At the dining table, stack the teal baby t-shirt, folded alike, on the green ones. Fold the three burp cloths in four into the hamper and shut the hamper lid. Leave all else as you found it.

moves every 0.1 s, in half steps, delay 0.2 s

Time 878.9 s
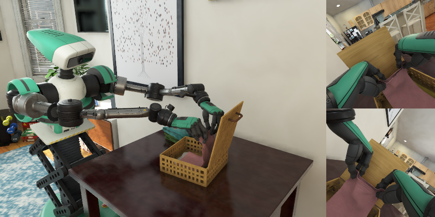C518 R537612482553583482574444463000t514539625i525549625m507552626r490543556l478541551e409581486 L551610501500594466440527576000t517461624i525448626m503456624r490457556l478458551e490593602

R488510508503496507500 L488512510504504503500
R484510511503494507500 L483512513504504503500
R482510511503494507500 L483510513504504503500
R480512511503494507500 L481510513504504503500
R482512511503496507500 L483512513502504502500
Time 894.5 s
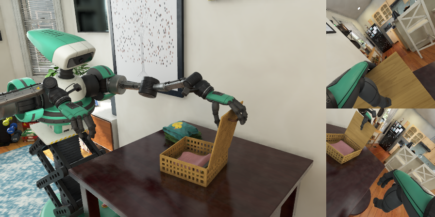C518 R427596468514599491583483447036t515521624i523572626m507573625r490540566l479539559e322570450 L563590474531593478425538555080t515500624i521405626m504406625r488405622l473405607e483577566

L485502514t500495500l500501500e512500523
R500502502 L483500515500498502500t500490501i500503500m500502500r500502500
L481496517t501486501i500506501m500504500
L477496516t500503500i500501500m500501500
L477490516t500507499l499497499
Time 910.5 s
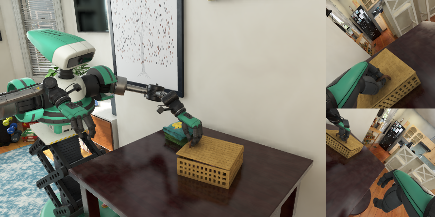C518 R427596469514599491583483447036t515521624i523572626m507573625r490540566l479539559e322570450 L531624504510599491421514560000t515452622i524448624m505452624r488451620l473448609e489595606

L528504513500502500500r500501500
L528504515
L529504517500502500500
L529502519500502500500r500501499
L529502521500502500500
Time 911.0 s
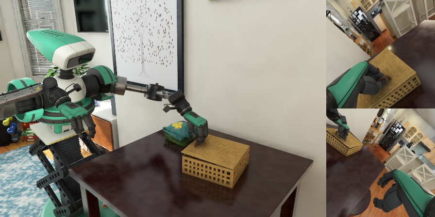C518 R427596469514599491583483447036t515521624i523572626m507573625r490540566l479539559e322570450 L538624507510599490423514562000t515452622i524448624m505452624r488452620l473448609e489595607

L527504521500502500500
L526504523
L522502522500500498500
L519502520
L515504517502500500500l500503499
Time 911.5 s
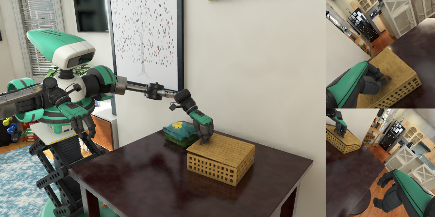C518 R427596469514599491583483447036t515521624i523572626m507573625r490540566l479539559e322570450 L545625511509599490425514565000t515452622i524448624m505452624r488453619l473447609e489594610

hold
hold
hold
hold
L505502505500500500500
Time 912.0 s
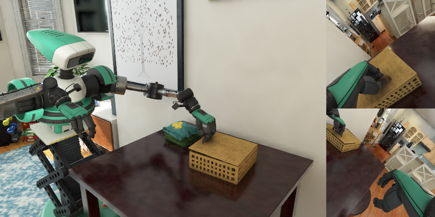C518 R427596469514599491583483447036t515521624i523572626m507573625r490540566l479539559e322570450 L548625514509599490426514566000t515452622i524448624m505452624r488453619l473446610e489594611

L509502508
L514502511500502500500
L518502513500504500500
L522502516500504500500
L522504516500504500500
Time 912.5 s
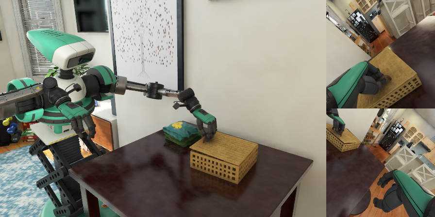C518 R427596469514599491583483447036t515521624i523572626m507573625r490540566l479539559e322570450 L549625515510599490427514567000t515452622i524448624m505452623r488453619l473446610e489594612

L522504516500504500500e501488504
L523504516500504500500
L523502516500504500500
L523502516500504500500
L523502516500504500500
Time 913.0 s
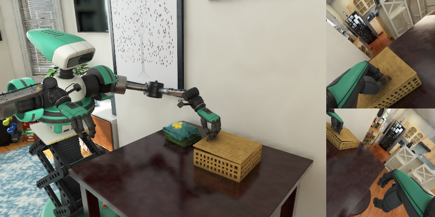C518 R427596469514599491583483447036t515521624i523572626m507573625r490540566l479539559e322569450 L554625519509599489430514570000t515451622i524448624m505452623r488453619l473446610e489593613

L523502516500504498500
L523502516500504498500
L523502516500504500500
L522502516500504500500
L522504516500504500500
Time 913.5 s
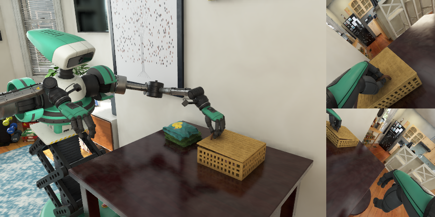C518 R427596469514599491583483447036t515521624i523572626m507573625r490540566l479539559e322569450 L559625522509599489434514574000t515451622i524448624m505452623r488453619l473446610e489592613

L523504516500504500500
L523502516500504500500
L523502516500504500500
L522502516
L523502518500502500500
